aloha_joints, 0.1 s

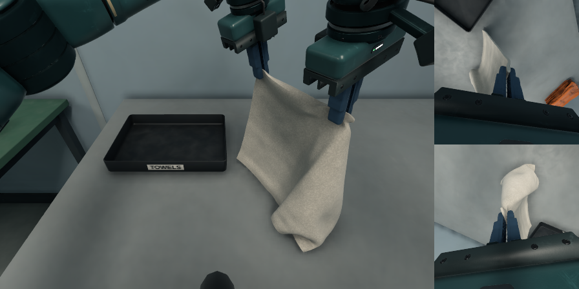R joints 139 37 -110 111 -64 98 35, 390 -184 1083, 14 -25 -96, -49 82 -28, 5. L joints 109 -1 -84 53 104 -86 -92, 549 -90 1086, 17 -30 -94, 49 -80 34, 5. Torso joints 315. Base. Head 0 40. Camera 115 0 1252, 77 0 -64, 0 -100 0
[1.911, -0.020, -1.464, 0.926, 1.813, -1.501, -1.600, 0.04, 2.420, 0.649, -1.923, 1.939, -1.121, 1.711, 0.604, 0.04, 0.315, 0.000, 0.000, 0.000, 0.001, 0.699]

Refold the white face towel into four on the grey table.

[1.871, 0.041, -1.505, 1.058, 1.803, -1.433, -1.554, 0.05, 2.379, 0.656, -1.937, 2.011, -1.140, 1.638, 0.677, 0.05, 0.315, 0.000, 0.000, 0.000, 0.000, 0.700]
